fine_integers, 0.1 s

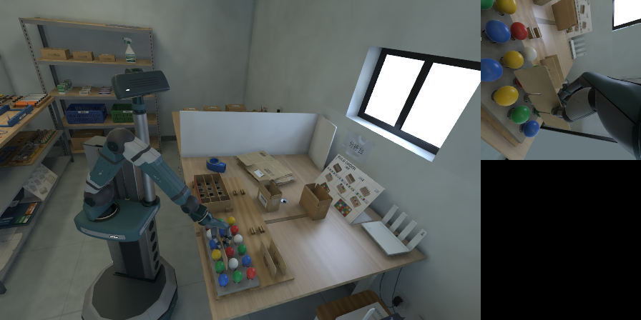R 119 586 928, 44 29 -85, -49 87 4, 0, tips 15 38 124, 24 52 125, 7 51 125. Base. Camera 787 676 1761, -86 -7 -51, -14 99 10
11932,58595,92791,-6384,25269,2389,0,1521,3839,12384,2402,5204,12504,706,5148,12492,0,0,0

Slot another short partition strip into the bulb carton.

11913,58621,92869,-6356,25260,2373,0,1619,5003,11993,2262,4651,12296,590,4560,12209,2709,102,792
